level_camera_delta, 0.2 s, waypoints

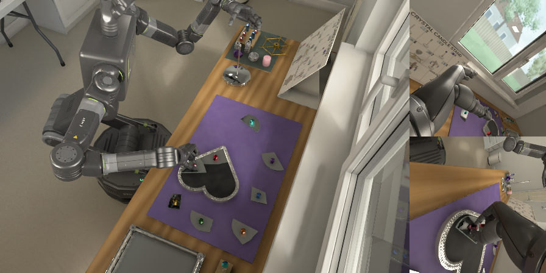R -35 1143 657, 51 85 -11, 3 11 99, 3, tips 15 33 124, 16 58 125, 7 45 63, -10 43 56, -22 42 51. L 170 862 1161, -5 5 -100, -100 5 5, 96, tips 15 12 123, 21 -106 124, 4 -106 125, -13 -107 122, -28 -104 102. Base. Camera 1193, 1 82 57, 100 -1 0

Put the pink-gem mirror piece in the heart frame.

R500501499500500500497t501514496i502486495m500500500r500500500l500500500 L500500500 B500500500
